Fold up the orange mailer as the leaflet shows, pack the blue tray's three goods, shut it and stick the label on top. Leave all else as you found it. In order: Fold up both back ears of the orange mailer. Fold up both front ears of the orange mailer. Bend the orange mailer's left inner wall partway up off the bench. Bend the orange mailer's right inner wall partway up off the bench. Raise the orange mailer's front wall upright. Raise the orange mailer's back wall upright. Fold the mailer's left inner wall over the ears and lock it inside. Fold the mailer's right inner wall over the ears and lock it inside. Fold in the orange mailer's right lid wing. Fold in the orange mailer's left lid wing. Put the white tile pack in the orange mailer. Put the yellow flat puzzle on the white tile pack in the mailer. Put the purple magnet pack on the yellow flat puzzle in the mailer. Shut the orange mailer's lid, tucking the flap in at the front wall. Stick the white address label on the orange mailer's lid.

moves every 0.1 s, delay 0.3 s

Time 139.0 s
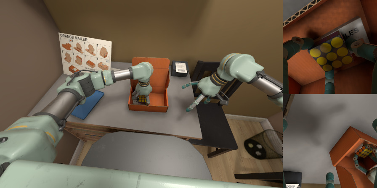C552 R570622334472596505404472505142t500418647i571541647m429541646e632576278 L506649353500600500400500507062t500537646i534480646m465479646e441586325 E505552

Lt500503500i502498500m497498500
Lt500504500i503498500m497498500
Lt500509500i507496500m493496500
Lm495497500
Lt500506501
hold
Lm500500501
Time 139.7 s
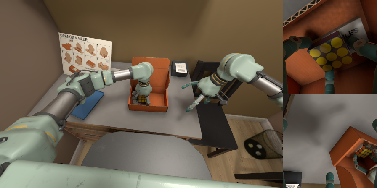C552 R570622334472596505404472505142t500418647i571541647m429541646e632576278 L506649352500600500400500507075t500544646i539477646m459476646e441586325 E505552

Lt500501500i501500501
hold
Lt500502500
L498496499t500501500
L498485499e501495502
L499471499
L500456498
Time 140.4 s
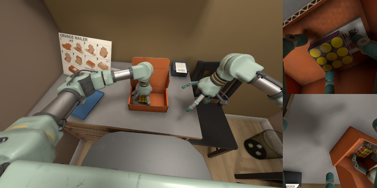C552 R570622334472596505404472505142t500418647i571541647m429541646e632576278 L506649353500600500400500507082t500549647i543476647m457475647e441586325 E505552

L498448495
L491456486
L482470476
L469485466
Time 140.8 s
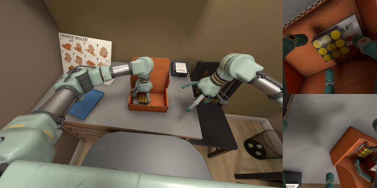C552 R570622334472596505404472505142t500418647i571541647m429541646e632576278 L506637352500600500400500507082t500549647i543476647m458475647e439578327 E505552

L457493460
L447497464e446500486
L441499471e442503481
L437499484e442503477
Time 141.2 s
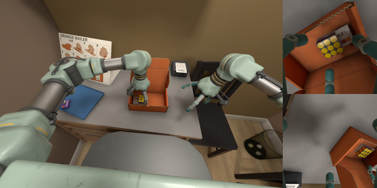C552 R570622334472596505404472505142t500418647i571541647m429541646e632576278 L499630345500600501400500507082t500549647i543476647m458475647e433573328 E505552

L436499494e443502474
L435499501499497500500
L436500505499493501500
L435499506500490501500
